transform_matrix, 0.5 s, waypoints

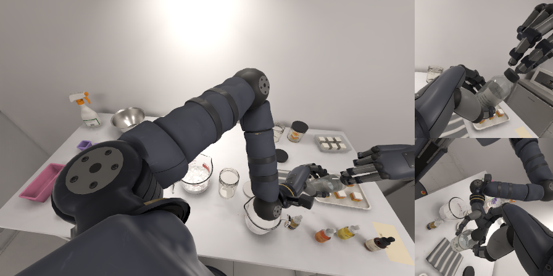R 549 -1 1190, 5 36 -93, -84 52 15, 45, tips 15 16 124, 23 77 126, 6 76 125, -10 40 66, -21 39 59. L 549 41 1098, 69 -61 -38, -72 -60 -34, 43, tips 16 -17 125, 21 -75 125, 3 -74 126, -13 -71 122, -28 -70 109. Camera 100 63 1577, 43 54 -72, 79 -62 0
right matrix: -0.537 -0.842 0.050 0.549 -0.778 0.518 0.355 -0.001 -0.325 0.152 -0.933 1.190; gripper: 0.045; thumb: 0.015 0.016 0.124; index: 0.023 0.077 0.126; middle: 0.006 0.076 0.125; ring: -0.010 0.040 0.066; little: -0.021 0.039 0.059
left matrix: 0.017 -0.719 0.695 0.549 -0.508 -0.605 -0.613 0.041 0.861 -0.342 -0.376 1.098; gripper: 0.043; thumb: 0.016 -0.017 0.125; index: 0.021 -0.075 0.125; middle: 0.003 -0.074 0.126; ring: -0.013 -0.071 0.122; little: -0.028 -0.070 0.109

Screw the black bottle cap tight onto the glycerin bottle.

right matrix: -0.536 -0.838 0.102 0.545 -0.783 0.539 0.311 0.008 -0.316 0.087 -0.945 1.176; gripper: 0.038; thumb: 0.015 0.020 0.124; index: 0.023 0.073 0.126; middle: 0.006 0.074 0.125; little: -0.022 0.040 0.059
left matrix: 0.017 -0.719 0.695 0.549 -0.508 -0.605 -0.613 0.041 0.861 -0.343 -0.376 1.099; gripper: 0.028; thumb: 0.018 -0.040 0.120; index: 0.021 -0.063 0.123; middle: 0.004 -0.069 0.124; ring: -0.012 -0.069 0.121; little: -0.028 -0.071 0.109
